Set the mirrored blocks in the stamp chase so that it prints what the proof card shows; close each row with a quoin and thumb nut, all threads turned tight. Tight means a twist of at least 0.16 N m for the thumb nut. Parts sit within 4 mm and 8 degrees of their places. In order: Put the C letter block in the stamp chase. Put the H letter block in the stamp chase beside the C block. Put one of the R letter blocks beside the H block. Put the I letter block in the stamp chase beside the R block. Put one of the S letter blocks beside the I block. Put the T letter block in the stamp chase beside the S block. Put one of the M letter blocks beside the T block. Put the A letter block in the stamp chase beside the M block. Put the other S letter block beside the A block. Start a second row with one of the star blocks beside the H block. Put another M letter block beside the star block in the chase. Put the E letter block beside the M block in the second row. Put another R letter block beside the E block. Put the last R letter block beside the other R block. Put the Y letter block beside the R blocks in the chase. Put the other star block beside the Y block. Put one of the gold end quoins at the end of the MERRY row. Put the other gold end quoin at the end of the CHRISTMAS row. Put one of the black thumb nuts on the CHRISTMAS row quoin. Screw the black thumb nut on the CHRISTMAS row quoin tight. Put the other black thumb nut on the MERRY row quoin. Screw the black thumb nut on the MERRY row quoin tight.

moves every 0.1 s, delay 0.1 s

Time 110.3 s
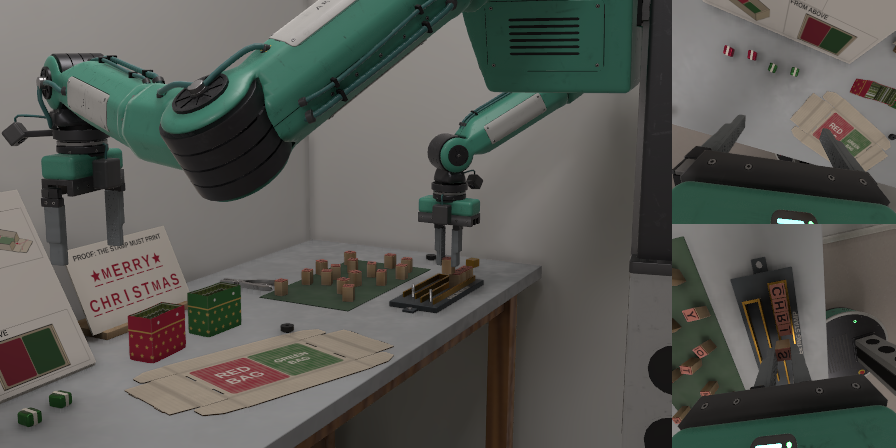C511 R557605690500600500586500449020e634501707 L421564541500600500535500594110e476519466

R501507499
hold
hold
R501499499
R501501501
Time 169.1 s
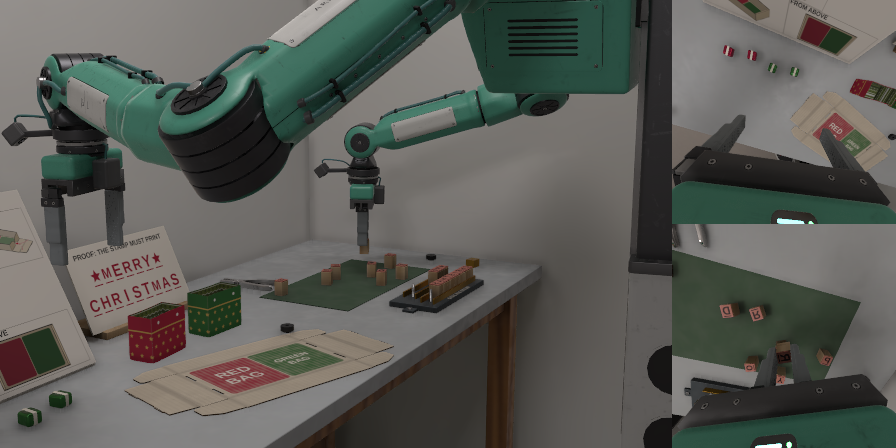C511 R517603729500600501505500600020e602518708 L421564541500600500535500594110e476519466

R534499462499466500500
R534499461499465500500
R534499461500465500500
R534500462500466500500
R533500463500467499500
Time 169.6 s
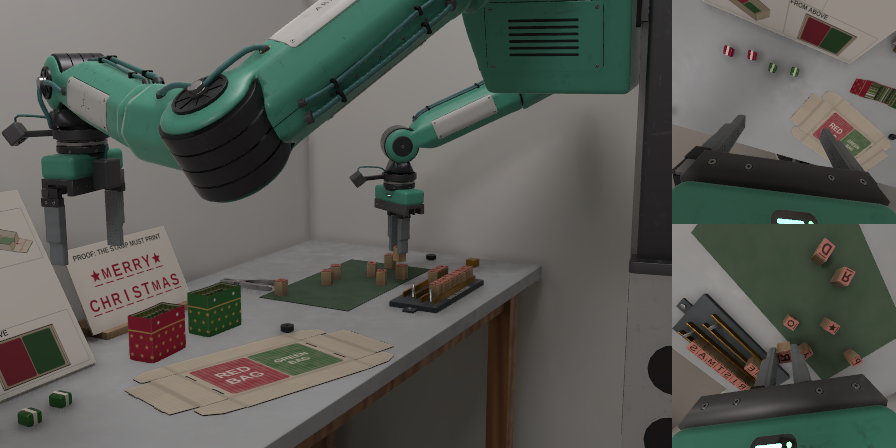C511 R535602708500600501444499583020e617506711 L421564541500600500535500594110e476519466

R529502467500470499500
R524505473499476500500
R515509483499485500500
R507511492500492500500
R503510497
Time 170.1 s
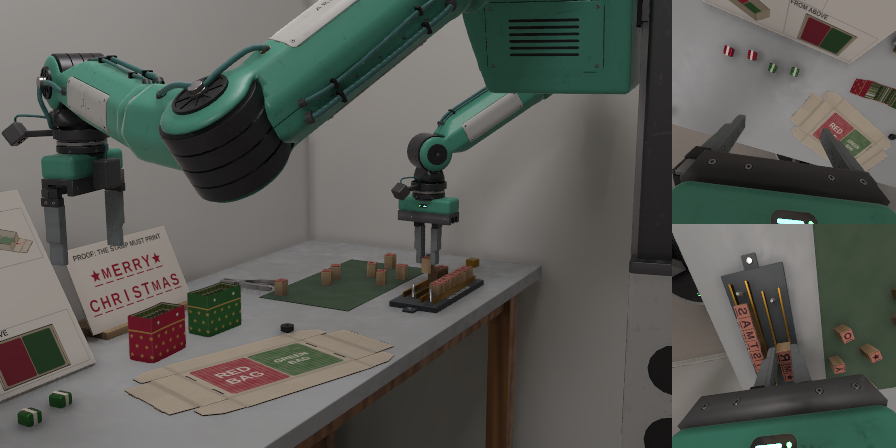C511 R547605695500600500414500552020e623499713 L421564541500600500535500594110e476519466

R501507499
R501503499
hold
hold
hold
R502500502
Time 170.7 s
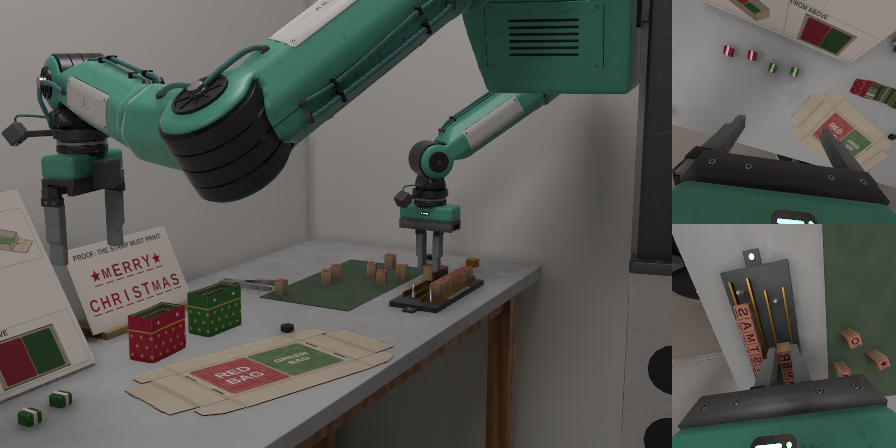C511 R547608694500600500414500550020e623501712 L421564541500600500535500594110e476519466

R503502504
R502504503
R501505500
R501506499
R501506500
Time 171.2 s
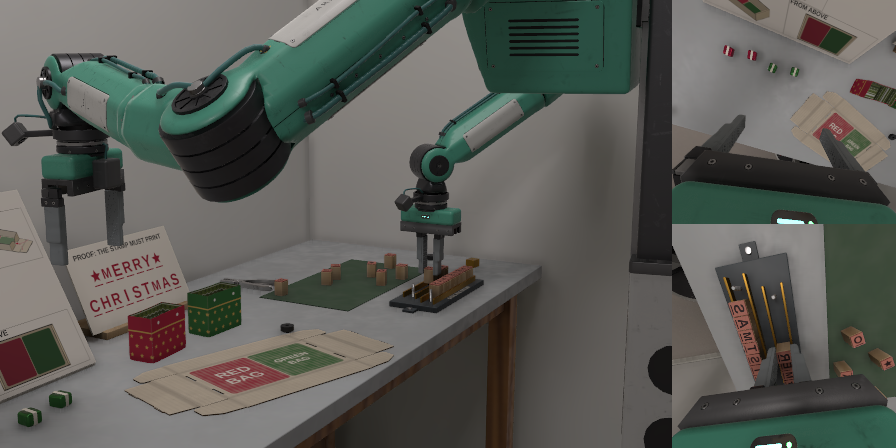C511 R548610696500600500414500550020e623502712 L421564541500600500535500594110e476519466

R501504500
R501502500
hold
R501500499
hold
hold
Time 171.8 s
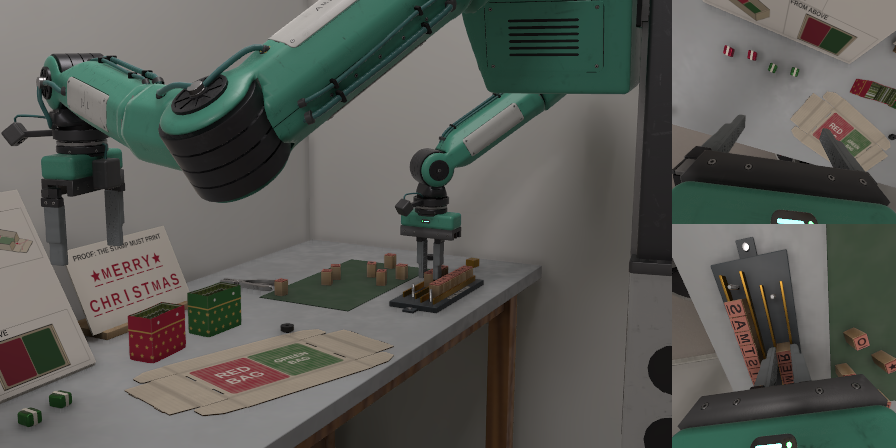C511 R548612696500600500414500550020e623503711 L421564541500600500535500594110e476519466

R501500499500501500510
R501500499500501500508
hold
hold
R501496500
R501493499
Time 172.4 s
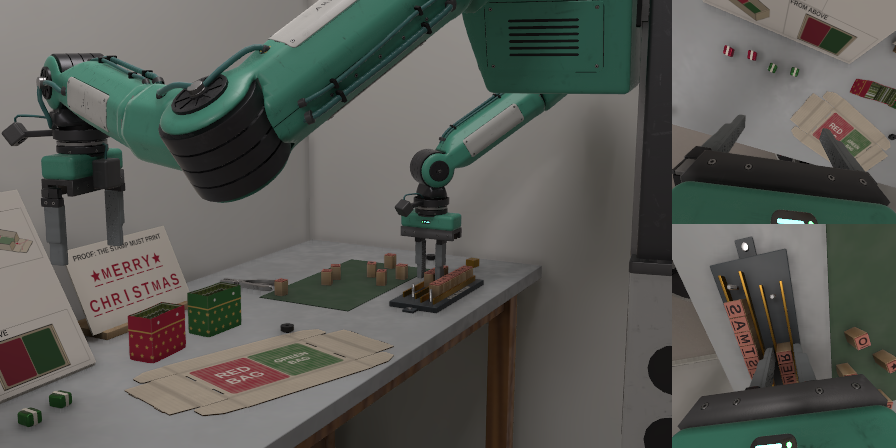C511 R548613696500600500414500551028e623504711 L421564541500600500535500594110e476519466

R498489501500499500500
R494485503500498500500
R486485509501495500503
R476489514500492500500
R467493519500490500500
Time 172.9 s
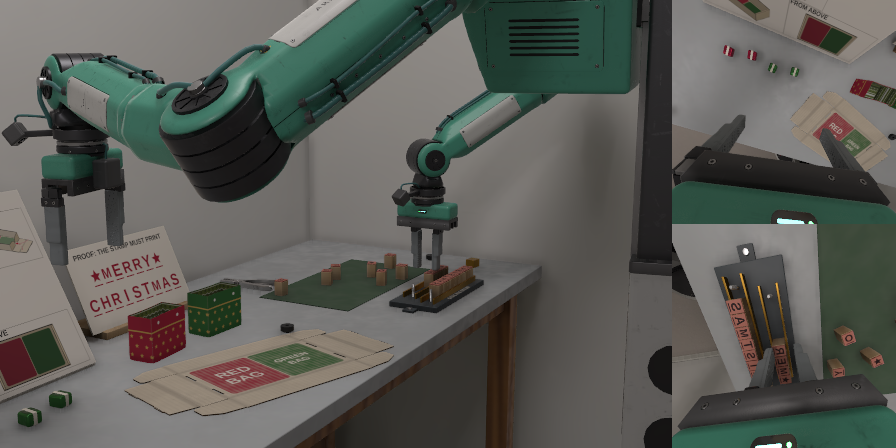C511 R545607698500600500412500548031e622501712 L421564541500600500535500594110e476519466

R462497522500488500500
R460499523500487500500
R459499524500487500500
R459499524501487500500
R459501524501487500500
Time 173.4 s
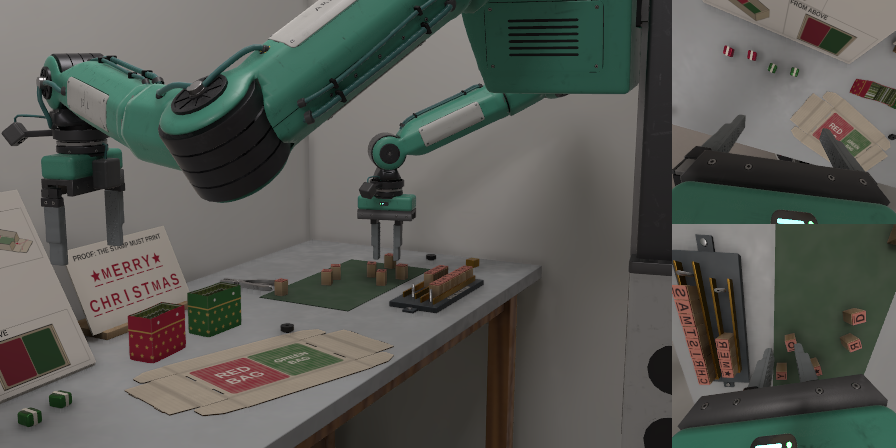C511 R525606710500600499404501528031e609511711 L421564541500600500535500594110e476519466

R461503523500488501500
R463504521500488501500
R470504518501490500500
R479503512501493500500
R489502507501496501500
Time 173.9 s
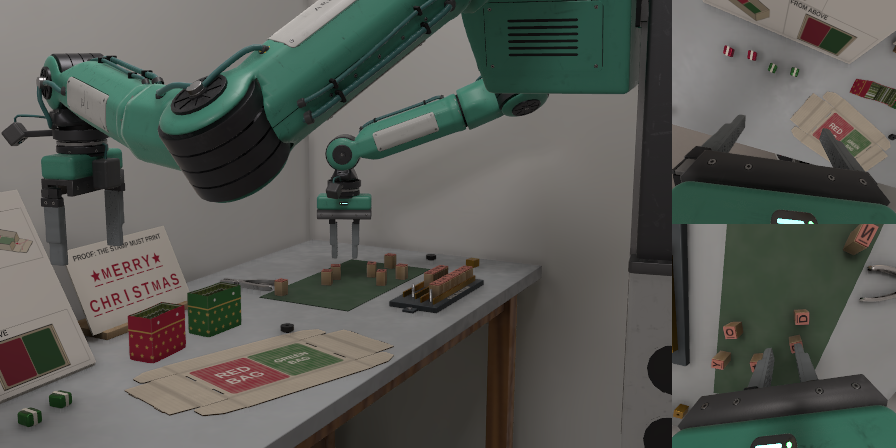C511 R505608722501600499400501506031e590519708 L421564541500600500535500594110e476519466

R496500502
hold
hold
hold
R500502499
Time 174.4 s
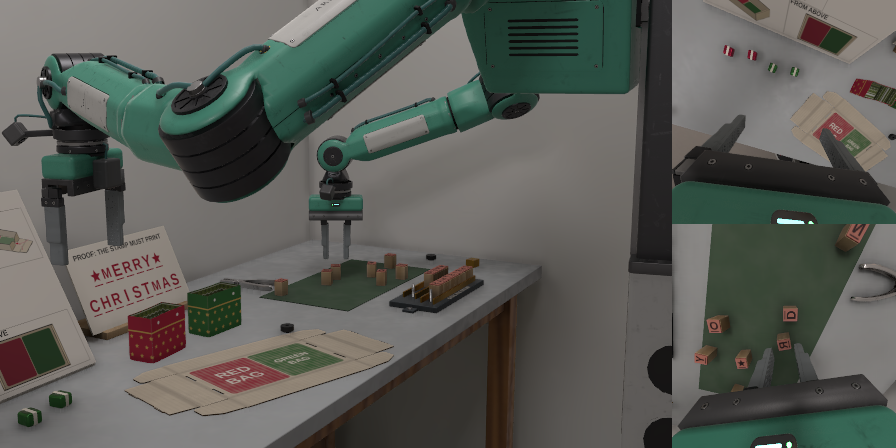C511 R501609724500600500400500502031e587520707 L421564541500600500535500594110e476519466

R500506499
R500510499
R500512499
R500510499
R501507499500500500469
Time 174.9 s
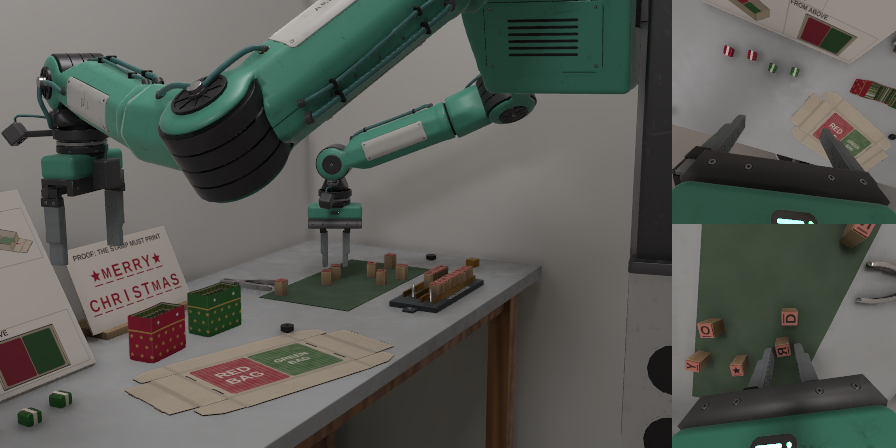C511 R501614724500600500400500502031e585521705 L421564541500600500535500594110e476519466

R501503499
hold
hold
hold
R501494499
R501487499
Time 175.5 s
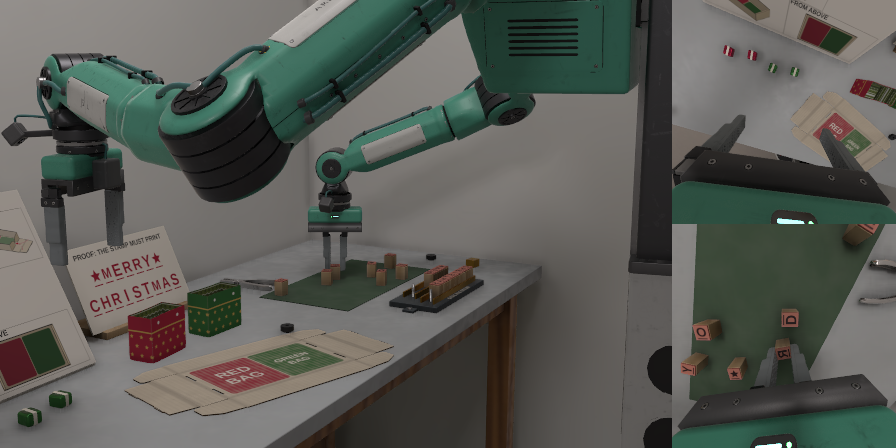C511 R501615724500600500400500502020e585522705 L421564541500600500535500594110e476519466

R501478500
R502474499500502500500
R504476497500507500500
R506482495500515500500
R511489491500526500500
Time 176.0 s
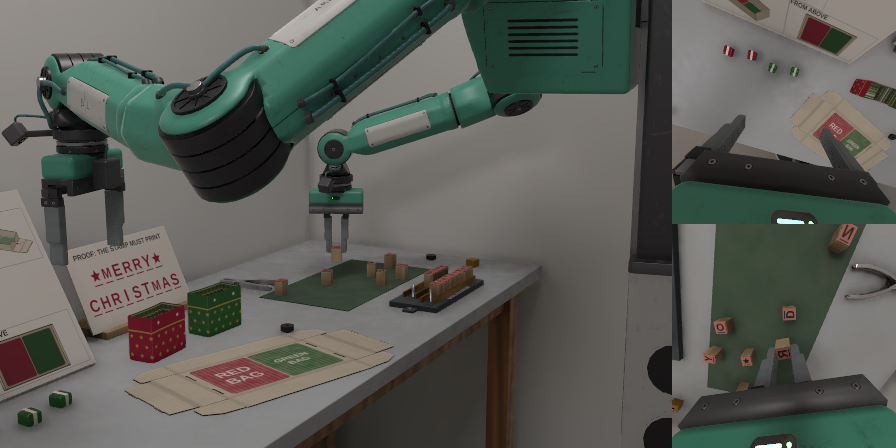C511 R502604723500600500400500509020e589518708 L421564541500600500535500594110e476519466

R516496488500536500500
R519499486500542500500
R520500485499544500500
R520500485499546500500e517501498
R520499486500546500500
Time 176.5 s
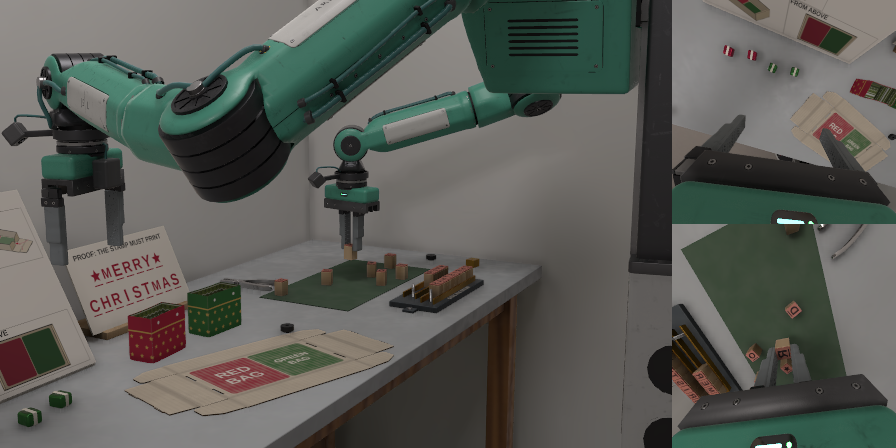C511 R511603717500600500431500572020e598518708 L421564541500600500535500594110e476519466

R519499486500545500500
R519500485500545500500
R519499485500546500500
R520499485500546500500
R520499485500546500500
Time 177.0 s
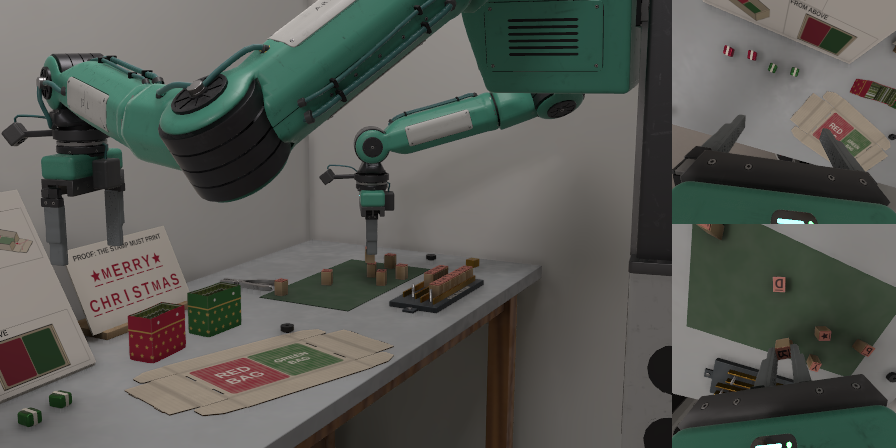C511 R521603709500600500508500600020e608519706 L421564541500600500535500594110e476519466

R520499485500545500500
R520499485500545500500
R520500485500545501500
R519500485500546501500
R519499485500546500500
